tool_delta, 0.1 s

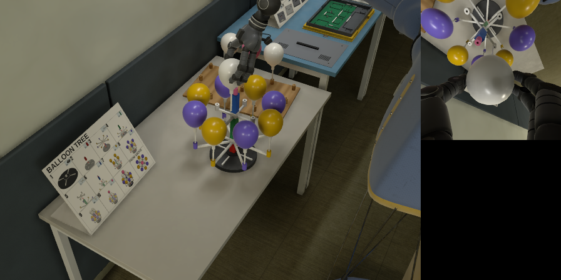R 70 935 1405, -43 90 -11, 28 2 -96, 86, tips 0 -57 176, 15 52 178, -15 51 178. Base. Camera 2138, 0 67 74, 100 1 0

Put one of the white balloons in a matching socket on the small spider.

R490508531501499500485t500513499i500489499m500489499 B500500500
